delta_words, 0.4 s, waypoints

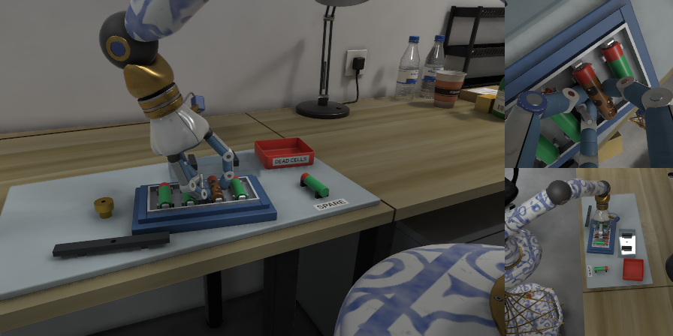R -70 279 533, 37 93 10, 66 -18 -73, 12, tips 0 -10 144, 21 12 146, -8 4 145. Base. Camera 326, 0 41 91, 100 -1 0

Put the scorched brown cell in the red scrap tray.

R left 1 down 1 near 1 tipaway 2 tipright 9 close 12t500517490i475485485m523488483 B500500500
